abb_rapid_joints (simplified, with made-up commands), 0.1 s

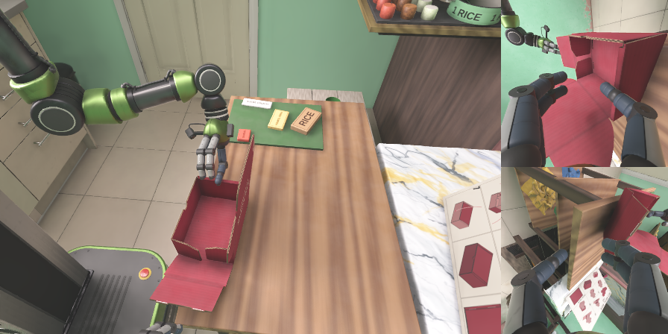R joints 16 -15 108 15 -70 -103, 452 -185 56, 36 73 -58, -25 68 69, 50, tips 0 -34 145, 12 33 147, -12 33 147. L joints 18 2 97 27 -97 -113, 472 170 114, 0 -90 -43, 25 42 -87, 48, tips 0 32 145, 12 -33 147, -12 -33 147. Torso joints 606. Base. Camera 599 -277 663, -5 66 -75, 100 7 -1
T_ROB_R: MoveAbsJ [15.8,-14.7,107.5,14.6,-69.9,-103.4], v10, fine, tool0;
T_ROB_R: g_MoveTo 50.1;
T_ROB_R: Set_thumb [0.0,-34.2,145.5];
T_ROB_R: Set_index [11.5,33.4,147.0];
T_ROB_R: Set_middle [-11.5,32.6,146.6];
T_ROB_L: MoveAbsJ [17.9,2.0,97.2,26.9,-96.8,-112.9], v10, fine, tool0;
T_ROB_L: g_MoveTo 48.0;
T_ROB_L: Set_thumb [0.0,32.1,144.9];
T_ROB_L: Set_index [11.5,-33.2,146.8];
T_ROB_L: Set_middle [-11.5,-32.8,146.7];
Set_torso [605.6];
Set_base [0.0,0.0,0.0];

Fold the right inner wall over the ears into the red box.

T_ROB_R: MoveAbsJ [15.6,-14.5,107.4,14.4,-70.0,-103.2], v20, fine, tool0;
T_ROB_R: g_MoveTo 50.0;
T_ROB_R: Set_thumb [0.0,-34.1,145.5];
T_ROB_R: Set_index [11.5,33.3,146.5];
T_ROB_R: Set_middle [-11.5,32.8,147.2];
T_ROB_L: MoveAbsJ [18.0,2.2,94.8,27.5,-95.9,-113.4], v100, fine, tool0;
T_ROB_L: g_MoveTo 82.6;
T_ROB_L: Set_thumb [0.0,66.1,142.9];
T_ROB_L: Set_index [11.5,-33.3,146.7];
T_ROB_L: Set_middle [-11.5,-32.8,146.2];
Set_torso [604.4];
Set_base [0.0,0.1,0.0];
